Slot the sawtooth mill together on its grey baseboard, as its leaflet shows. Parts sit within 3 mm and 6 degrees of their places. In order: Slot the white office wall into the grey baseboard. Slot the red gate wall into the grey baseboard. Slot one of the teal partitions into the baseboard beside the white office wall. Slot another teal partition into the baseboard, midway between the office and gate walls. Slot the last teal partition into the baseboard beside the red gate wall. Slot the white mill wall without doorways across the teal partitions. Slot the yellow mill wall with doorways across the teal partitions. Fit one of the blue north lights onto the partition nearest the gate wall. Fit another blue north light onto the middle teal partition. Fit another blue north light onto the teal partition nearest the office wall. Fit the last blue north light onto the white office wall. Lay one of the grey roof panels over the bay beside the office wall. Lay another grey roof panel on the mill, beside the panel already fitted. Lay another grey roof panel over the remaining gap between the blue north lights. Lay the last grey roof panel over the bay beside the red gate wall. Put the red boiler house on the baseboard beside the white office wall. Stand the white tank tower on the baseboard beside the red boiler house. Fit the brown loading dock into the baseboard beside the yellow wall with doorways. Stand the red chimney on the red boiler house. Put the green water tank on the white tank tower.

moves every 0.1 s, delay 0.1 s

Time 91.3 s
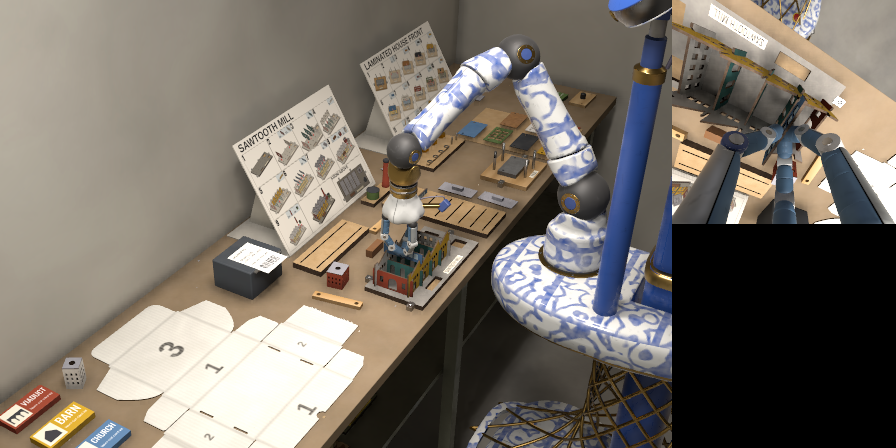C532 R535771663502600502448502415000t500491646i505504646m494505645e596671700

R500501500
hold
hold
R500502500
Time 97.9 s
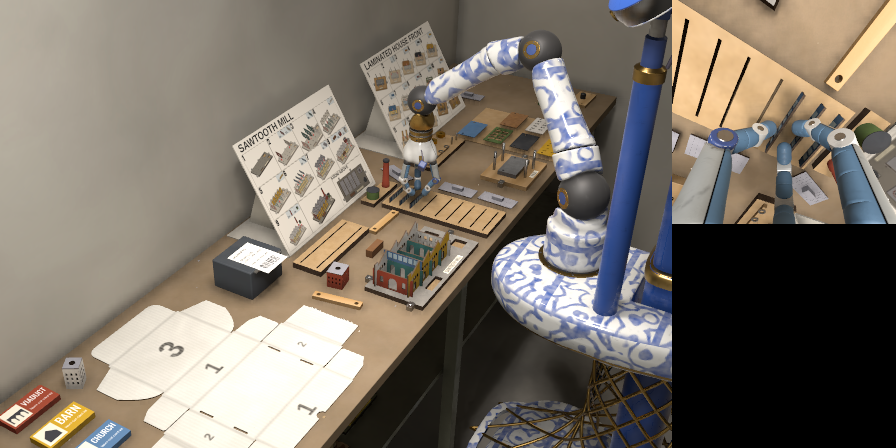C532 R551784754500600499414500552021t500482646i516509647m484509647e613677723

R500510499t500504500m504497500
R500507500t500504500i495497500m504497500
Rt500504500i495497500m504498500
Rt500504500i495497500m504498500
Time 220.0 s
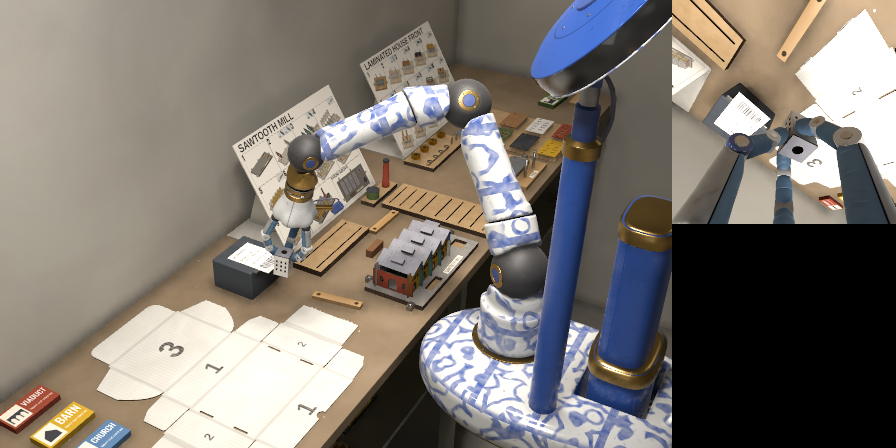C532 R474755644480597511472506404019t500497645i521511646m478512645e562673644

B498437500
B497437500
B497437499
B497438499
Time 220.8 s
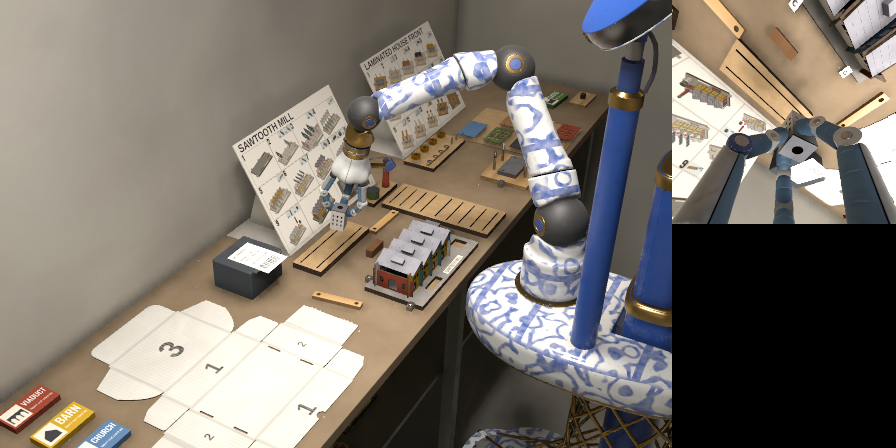C532 R503755689480597511472505404019t500497645i521511646m478513645e592673689

B497445499
Rm518494492 B498447500
B498450500
B498452500
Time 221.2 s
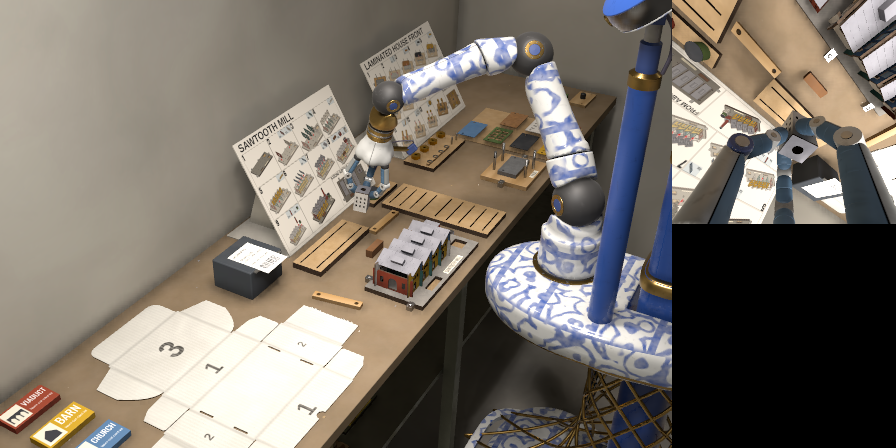C532 R518755711480597511472505404019t500497645i521511646m478513645e608673714

B498454499
Ri481495491 B499455500
B499458500
B498462500
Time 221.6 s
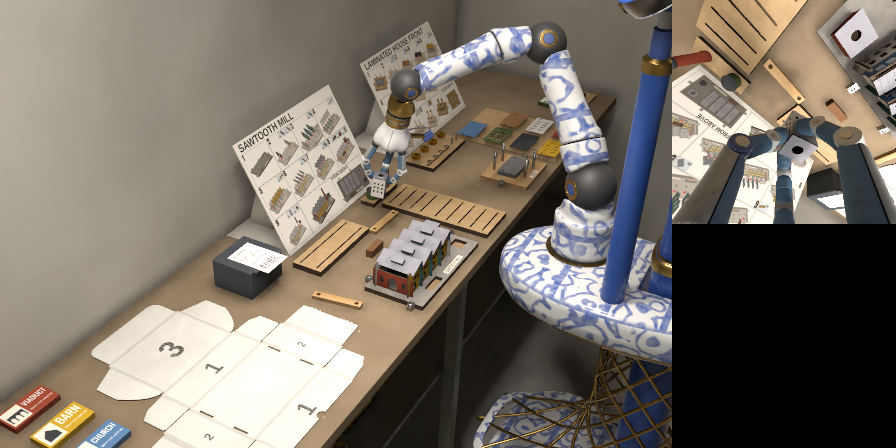C532 R527755726480597511471505404019t500497645i521511646m478513645e616673726

B498465499
B499467499
B499470500
B499474500
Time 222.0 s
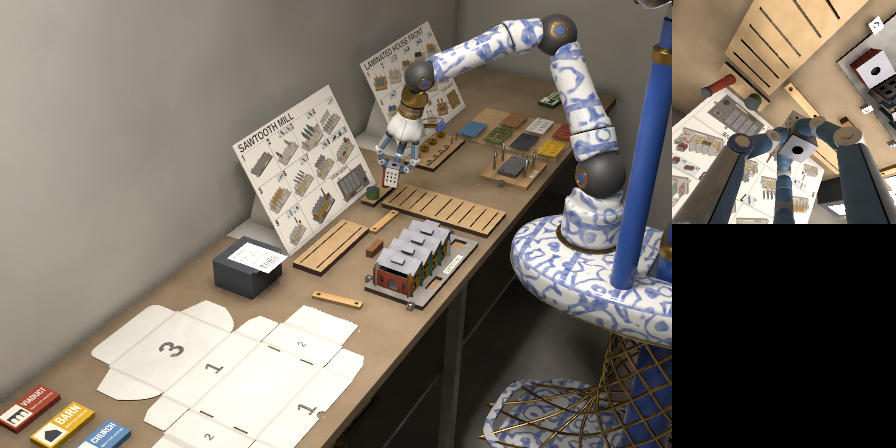C532 R535755739480597511471505404019t500497645i521511646m478513645e625673739

B499477500
B499480500
B499483500
B499487500
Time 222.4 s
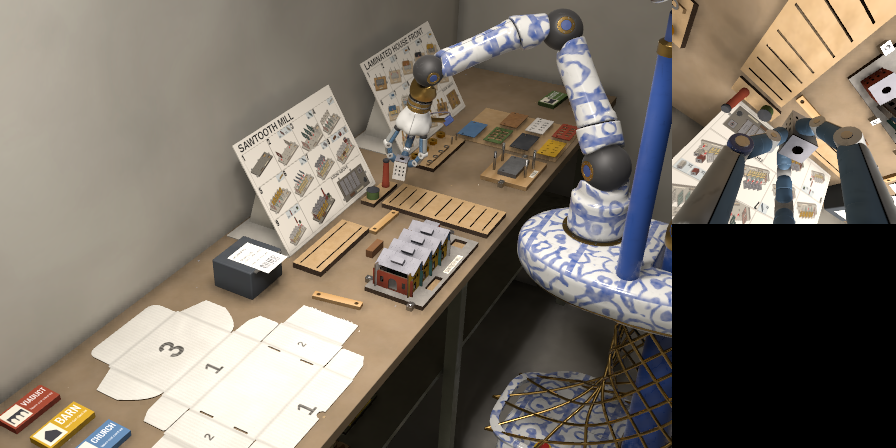C532 R541755746480597511471505404019t500497645i521511646m478513645e631673748

B500491500
B500494500
Rt500504498
hold
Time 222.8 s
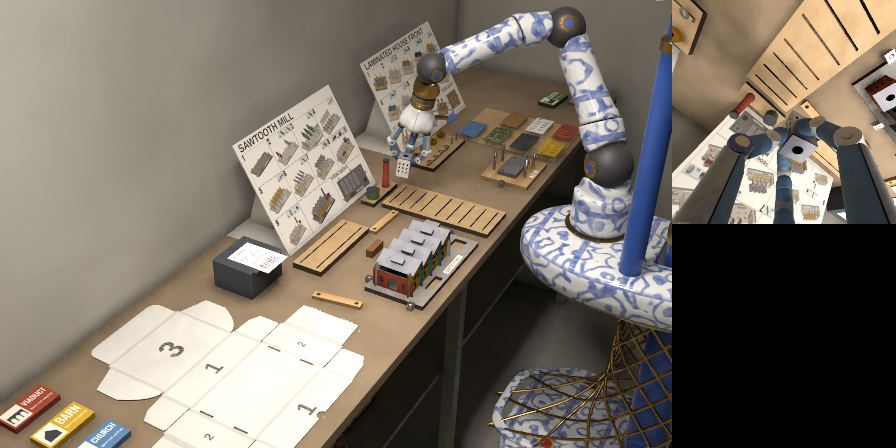C532 R543755749480597511471505404019t500497645i521511646m478513645e633673751

hold
hold
hold
R507504491500502500500
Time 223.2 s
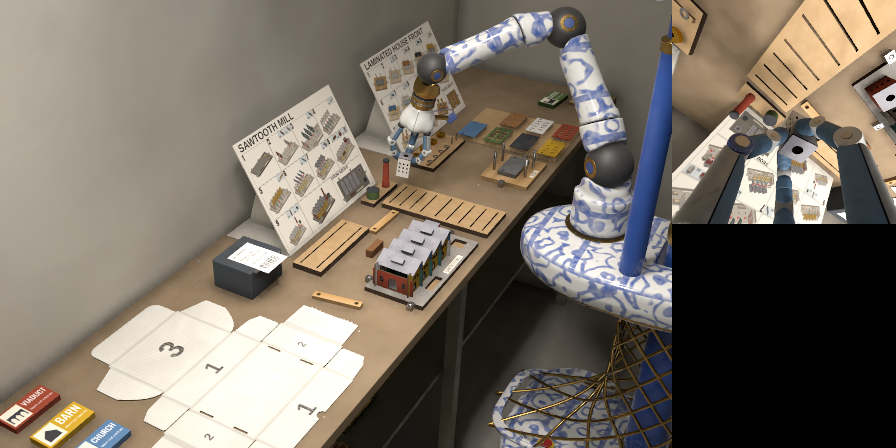C532 R543755749480597511471505404019t500497645i521511646m478513645e633673752

R515508480500503501500
R522511470499505502500
R526513464499506502500
R529515461499507501500
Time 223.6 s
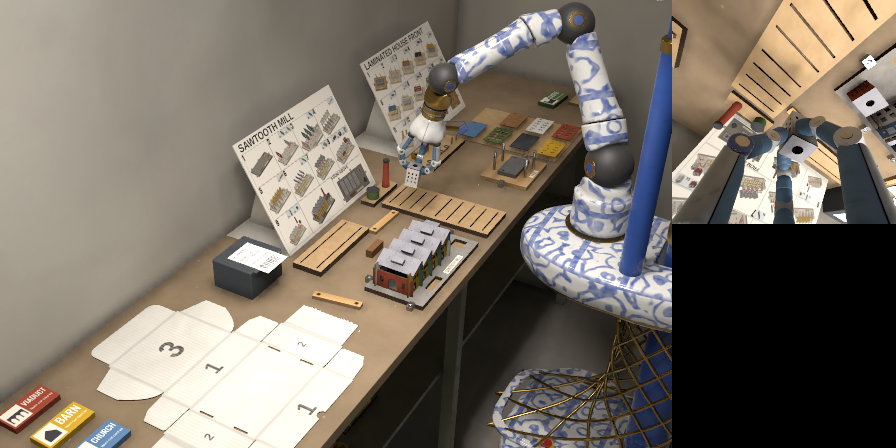C532 R550759740479597512466504406019t500497645i521511646m478513645e636669747

R530515459499507501500e512485472
R530515459498507501500
R530516460498507501500
R529517461498507501500
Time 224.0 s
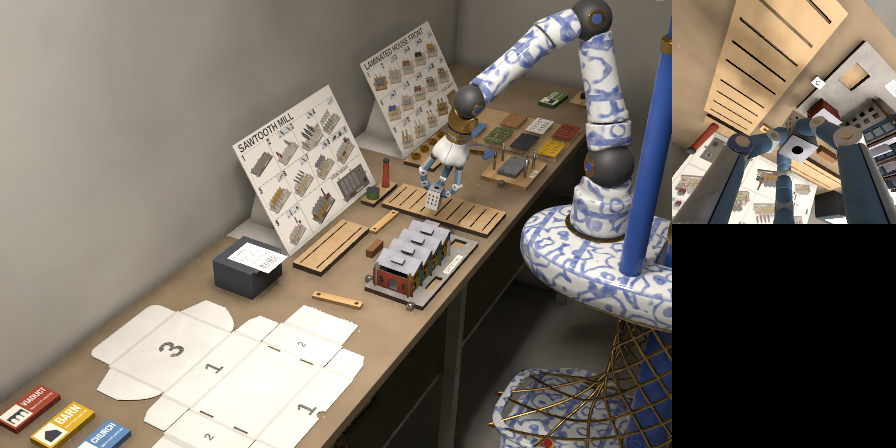C532 R562765722478597513456502410019t500497645i521511646m478513645e642662734

R528518462498506502500
R523518468498505502500
R518517475499504501500
R509515487499503500500
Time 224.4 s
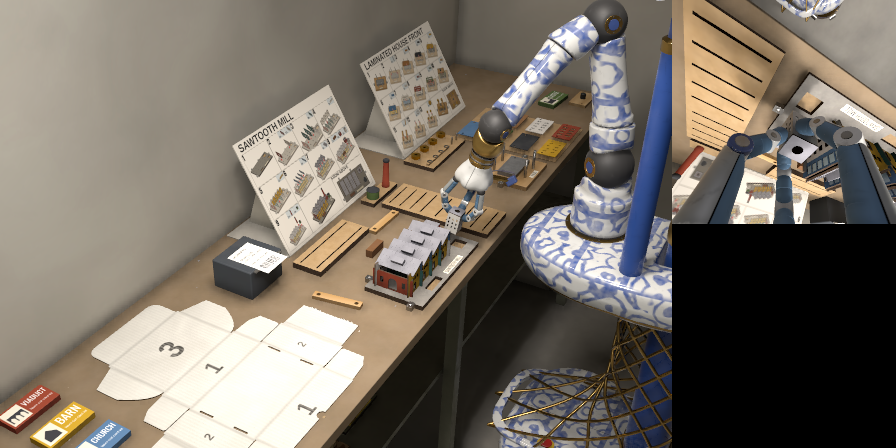C532 R573773707476596514448499414019t500497645i521511646m478513645e645658718

R503513495
R500508499
hold
Ri481496491
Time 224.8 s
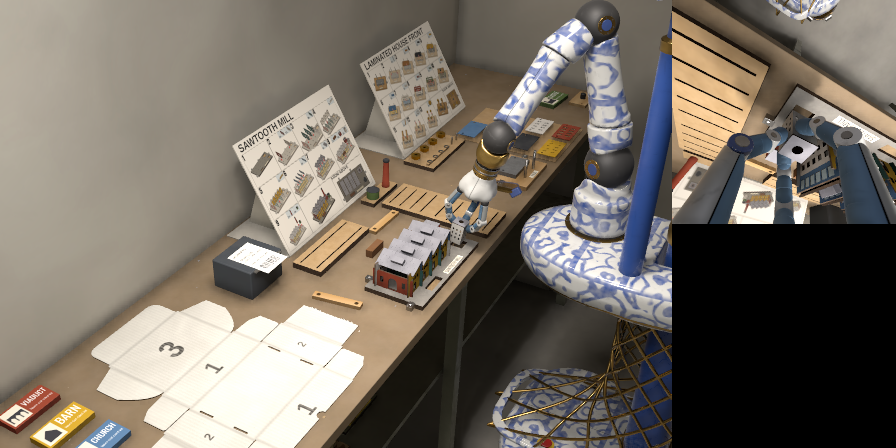C532 R575778705477596513447499415019t500497645i521511646m478513645e642658718

hold
R500500500
hold
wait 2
R502501501494499499500
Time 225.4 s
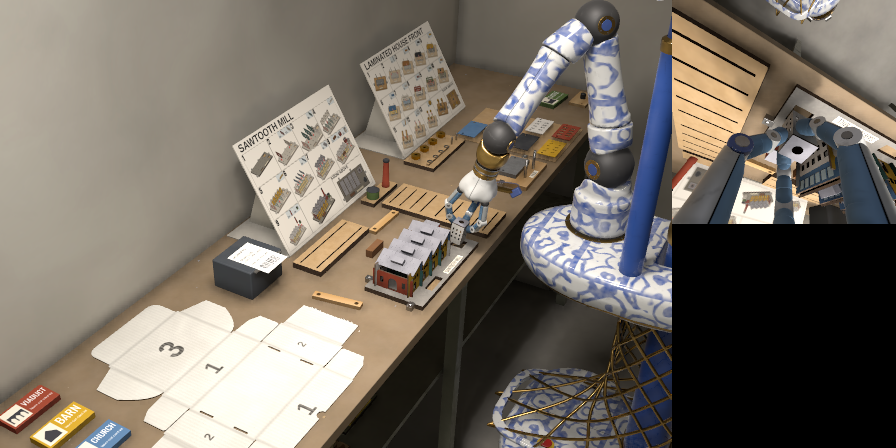C532 R575778705477596513447499415019t500497645i521512646m478513645e641659719

R503502501490498498500t500503498
R502501502492498499500
hold
hold
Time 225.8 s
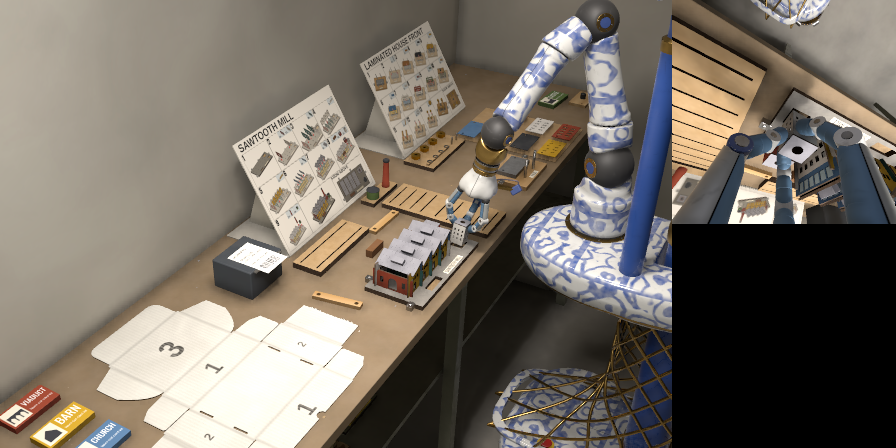C532 R576778705478598504449492415019t500497645i521512645m478513645e643659723

hold
hold
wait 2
R499501500i481495491
R499502500m519495492
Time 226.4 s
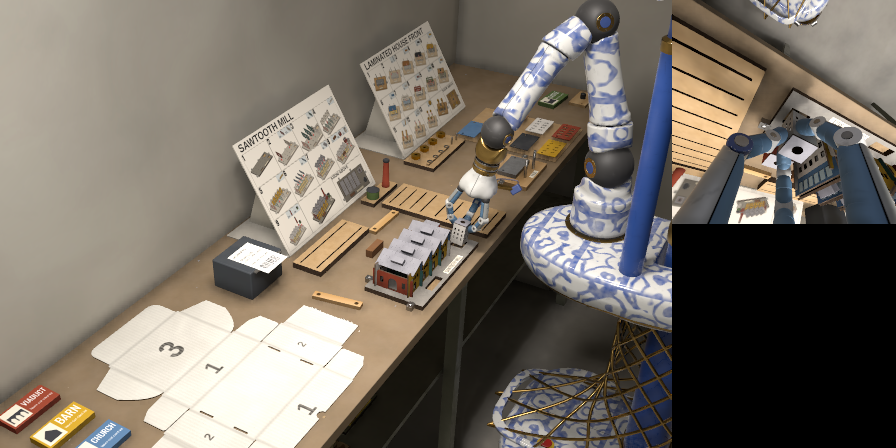C532 R576778705478598503449491415019t500496645i520512645m478512645e643659724

R499503500
R500503500
R502502501
R504501501500499499500
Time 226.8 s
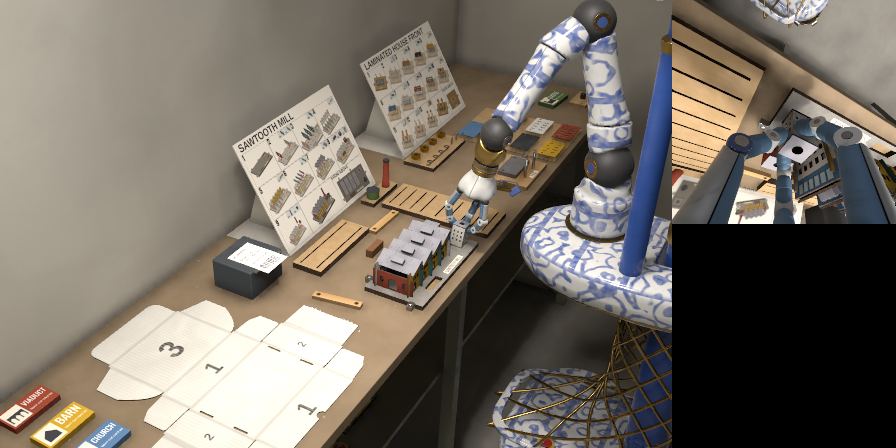C532 R575780705478598503449491415019t500496645i521512645m478513645e641660724

R501500500501499496500
R497500500501500493500m518495493
R495501498502500491500
R495502498502500491500
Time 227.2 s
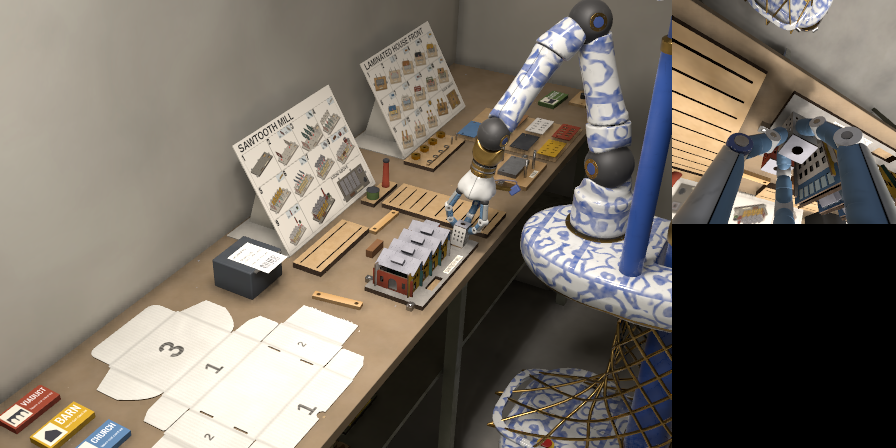C532 R576780705483599504449495414019t500496645i520512645m478512645e639661727

R496503499
R498504500501500498500
R500503500m519495492
R500502500
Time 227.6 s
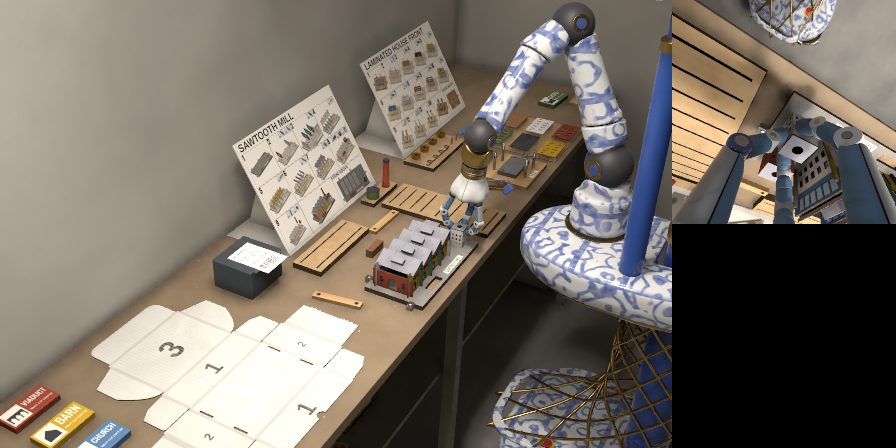C532 R574781705492599506449501414019t500497645i520512645m478513645e632664731

R500501500
hold
Rm519496492
R500500500
hold
R500501500
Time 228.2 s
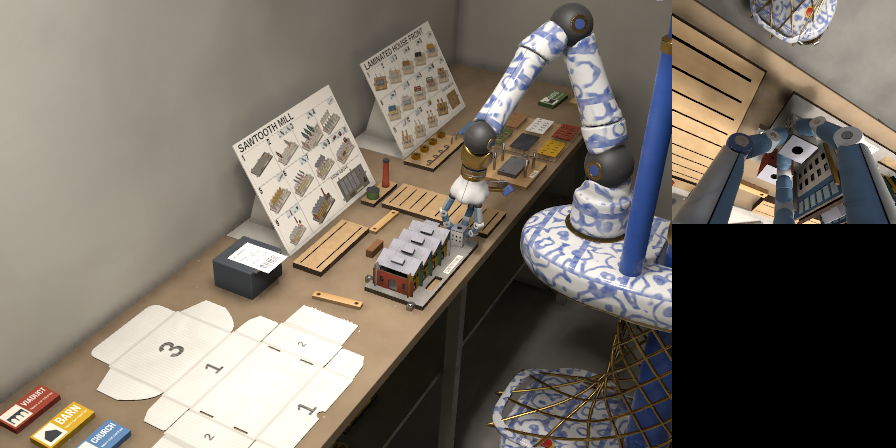C532 R574782705492599506449501414019t500497645i521512645m478513645e631664731

hold
R500501500
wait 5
Rt500501500i490497497m510498497
R500500500t500501500i499500500m501500500
Rt500499500i501501500m499500500
Rt500498500i501501500m499501500
Rt500497500i501501500m499501500
Rt500497500i502502500m498502500
Rt500486500i508505500m492505500
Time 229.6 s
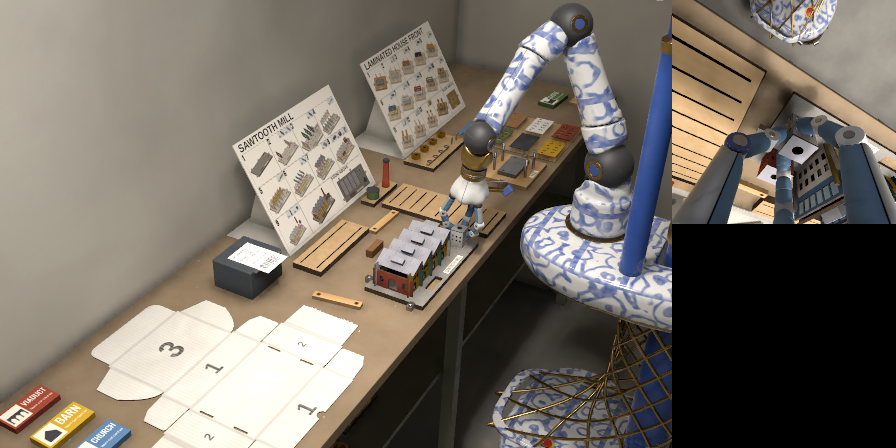C532 R574782705492599506449501414024t500494645i523512646m476513646e631664731

Rt500480501i513508501m487508501
Rt500480501i511506501m490506501
Rt500484501i505503500m495503500
R500498500
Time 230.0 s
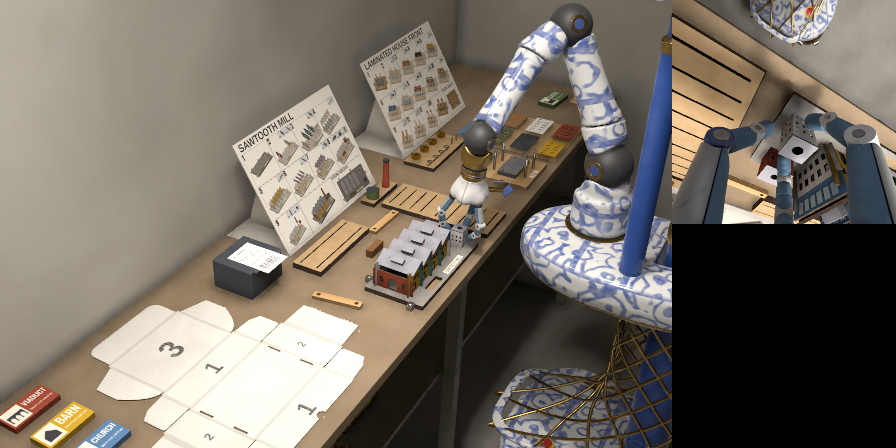C532 R574782705492599506449501414052t500476646i533519647m466520647e631664731

R500490500t500490500i504503500m496503500
R500482500500498500500t500487500i509506500m490506500
R497478500500493499500t500483500i514508500m486508500
R492478500499488497500t500484500i513507500m487507500
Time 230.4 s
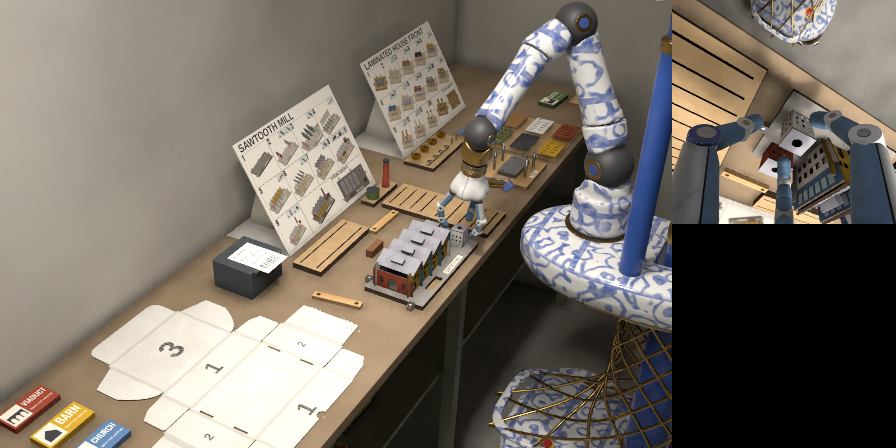C532 R574778705492599506450501414067t500463646i537522647m462522647e634663730

R483480499499484496500t500490500i508504500m492504500
R477483498499481497500i502501500m498501500
R473488498499481497500i498499500m502499500
R471491498500481497500m503498500
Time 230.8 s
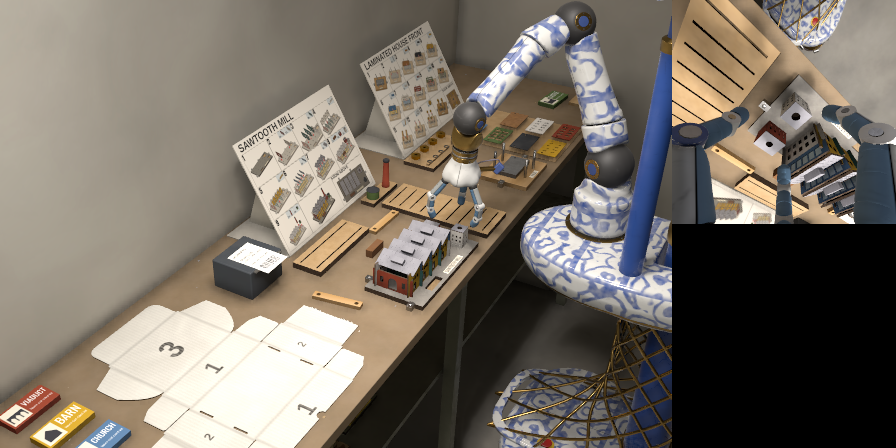C532 R568770704495600504470502405095t500448646i548528647m450529647e632665736

R469494497499481497500m504498500
R469495497499481497500
R469497498499480498500
R469498498499480498500
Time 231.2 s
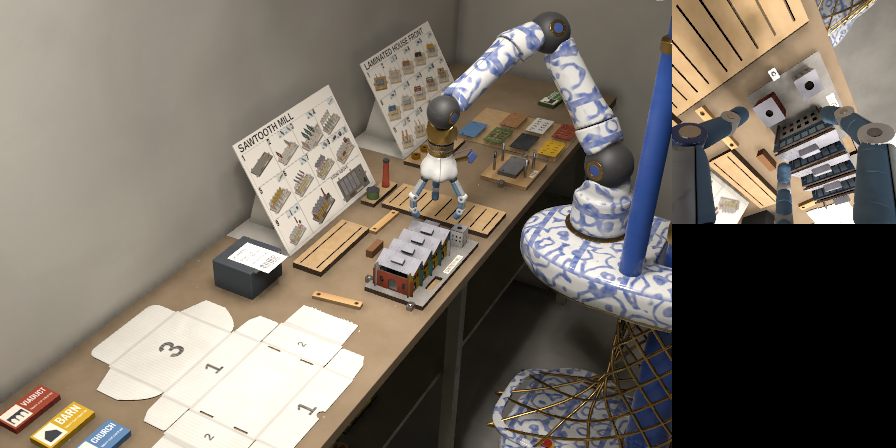C532 R555766703499600501498501400091t500447646i547527647m454527647e620674742

R469499497498481498500
R469499497498482498500
R469500498498481499500
R469501497498481499500
